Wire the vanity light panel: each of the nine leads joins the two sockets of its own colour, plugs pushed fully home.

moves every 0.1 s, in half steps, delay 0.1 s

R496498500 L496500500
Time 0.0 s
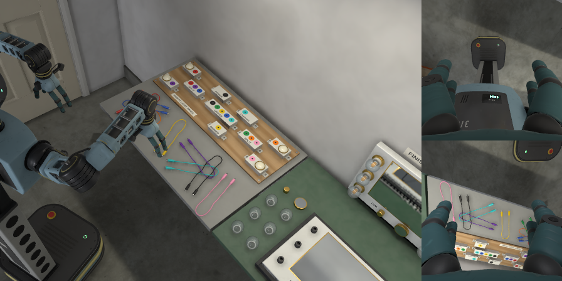C552 R462796472500600500413500550112t519434631i519566631m481566631r481434631e420755409 L366791515500600500587500450112t519566631i519434631m481434631r481566631e302756552

R496492500 L496494500
R498480498e502482502 L496480500e502482500
R498462498e500464500 L498462498e502464498
R496446498e500450502 L498446498e502448498
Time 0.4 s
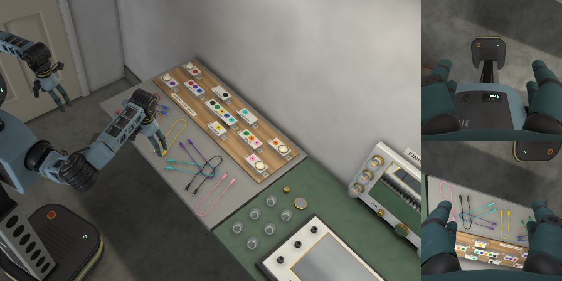C552 R462794472500600500413500550112t519434631i519566631m481566631r481434631e420754409 L366789515500600500587500450112t519566631i519434631m481434631r481566631e302755552

R496436498e500446504 L496438498e502446496
R496440500e500448504 L496440500e502448498
R498448500e502450502 L496448500e502450500
R498462500e504454498 L498462500e502454504
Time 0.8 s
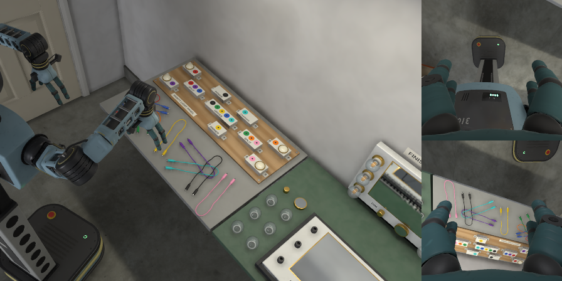C552 R462784472500600500413500550112t519434631i519566631m481566631r481434631e420745410 L366779515500600500587500450112t519566631i519434631m481434631r481566631e302746552

Le500470504
hold
hold
hold
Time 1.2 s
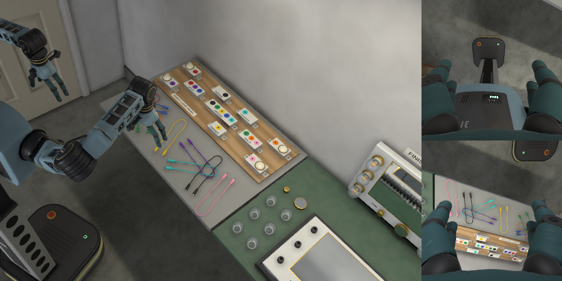C552 R462781472500600500413500550112t519434631i519566631m481566631r481434631e420739409 L366775515500600500587500450112t519566631i519434631m481434631r481566631e302740552

hold
Rt500508500i500492500m500492500r500508500 Lt500492500i500508500m500508500r500492500
Rt500512500i500488500m500488500r500512500 Lt500488500i500512500m500512500r500488500
Rt500511500 Lt500488500i500512500m500512500r500488500
Rt500511499i500489499m500489499r500511499 Lt500489500i500511500m500511500r500489500
Rt500511500i500489500m500489500r500511500 Lt500489500i500511500m500511500r500489500
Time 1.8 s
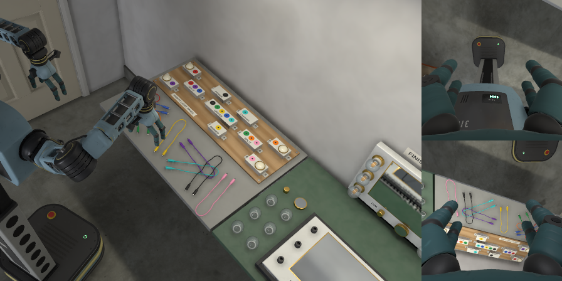C552 R462780472500600500413500550095t519445631i519556632m481556632r481444632e420739409 L366775515500600500587500450095t519555631i519444631m481444631r481556631e302740552

Rt500511500i500489500m500489500r500511500 Lt500489500i500511500m500511500r500489500
Rt500512500i500488500m500488500r500512500 Lt500489500i500511500m500511500r500489500
Rt500512500i500489500m500489500r500511500 Lt500489500i500511500m500511500r500489500
Rt500512500i500489500m500489500r500511500 Lt500489500i500511500m500511500r500489500
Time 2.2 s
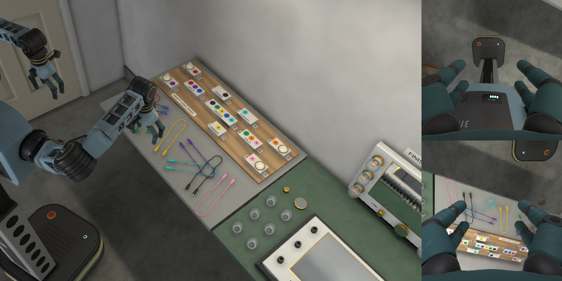C552 R462780472500600500413500550070t519458631i519544631m481544631r481456631e420739409 L366775515500600500587500450070t519542631i519456631m481456631r481544631e302740552

Rt500512500i500488500m500488500r500512500 Lt500488500i500511500m500511500r500489500
Rt500512500i500488500m500488500r500512500 Lt500488500i500512500m500512500r500488500
Rt500512500i500488500m500488500r500512500 Lt500487500i500512500m500512500r500488500
Rt500505500i500487500m500487500r500513500 Lt500494500i500513500m500513500r500487500
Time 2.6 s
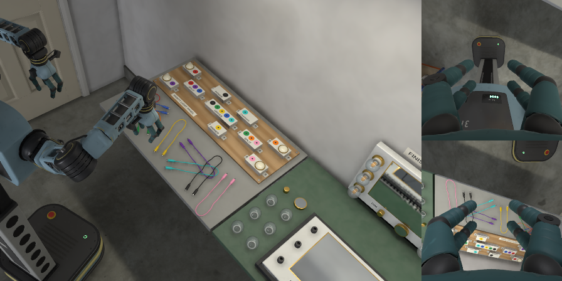C552 R462780472500600500413500550039t519474631i519529631m481529631r481471631e420739409 L366775515500600500587500450040t519527632i519470632m481470632r481530632e302740552

Rt500506500i500494500m500494500r500506500 Lt500494499i500506499m500506499r500494499
Ri500494500m500494500r500506500 Li500506499m500506499r500494499
Rt500506499i500494498m500494498r500506498 Lt500495499i500506498m500506498r500494498
Rt500501500i500498500m500498500r500502500 Lt500499500i500501500m500501500r500499500
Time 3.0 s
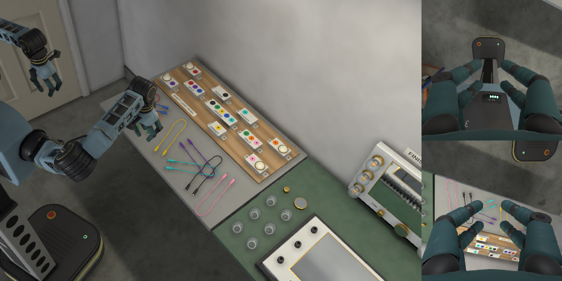C552 R462780472500600500413500550024t519481631i519521631m481521631r481479631e420739409 L366775515500600500587500450025t519520631i519479631m481479631r481522631e302740552

Ri500499500m500499500r500501500 Lt500495499i500508498m500508498r500492498
Lt500500501i500499501m500499501r500501501
Lt500496499i500507498m500507498r500493498
Lt500502501i500498501m500498501r500502501
